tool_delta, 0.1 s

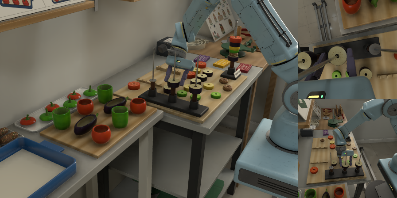R 84 522 1222, -32 79 -52, -85 0 53, 52. Camera 636, 1 45 90, 100 -2 0

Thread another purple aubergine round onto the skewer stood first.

R490503493500500500508
